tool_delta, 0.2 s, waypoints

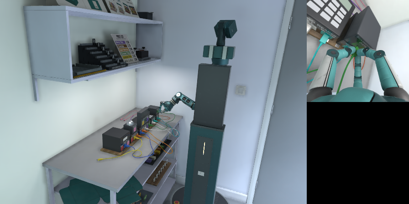R 95 705 2001, -60 60 53, 38 -37 85, 8, tips 0 -16 152, 5 3 147, -14 8 152. Base. Camera 1671, 1 30 95, 100 -4 0

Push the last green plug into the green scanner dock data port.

R501499500500500500492t500509496i500500500m511494495 B500500500
